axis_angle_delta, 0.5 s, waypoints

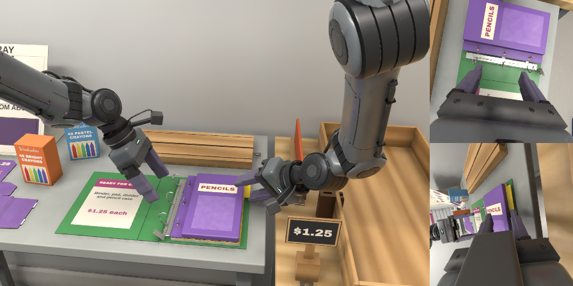R 234 -237 827, 54 61 -58, -9 -64 -76, 40. L 238 -34 840, -7 -49 -87, -99 14 0, 80. Base. Camera -509 -149 1386, 86 -2 -51, -2 -100 0

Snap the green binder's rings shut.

right position: -1.2 1.6 3.3; gripper: 3.0
left position: -5.3 2.7 0.0; rotation: 0.24 0.51 0.83 0.3; gripper: 4.0
base: 0.0 -0.1 0.0
